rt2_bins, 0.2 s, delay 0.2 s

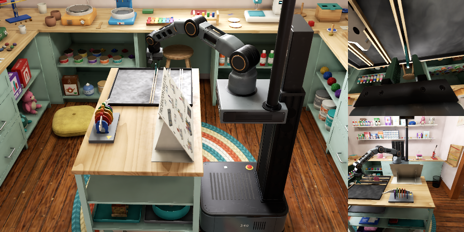R 526 -428 871, -1 -22 -98, 100 -1 0, 30. Base. Camera 362 1639 1879, 2 -83 -56, -100 -2 -1

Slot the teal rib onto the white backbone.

0 128 128 117 128 128 128 173 128 128 128
